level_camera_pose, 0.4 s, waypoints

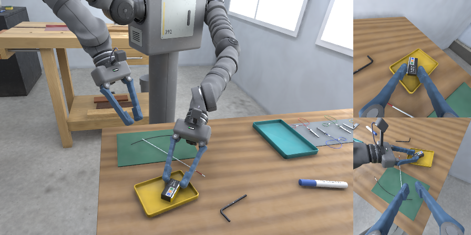R -104 351 573, 46 81 -37, -63 0 -78, 18. L 24 448 439, -31 57 -76, -93 0 37, 31. Camera 476, 3 51 86, 100 -6 0
R474588393546581463437500422018 L506612360469557424407500537031

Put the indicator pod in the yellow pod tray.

L506610361469557424407500537039
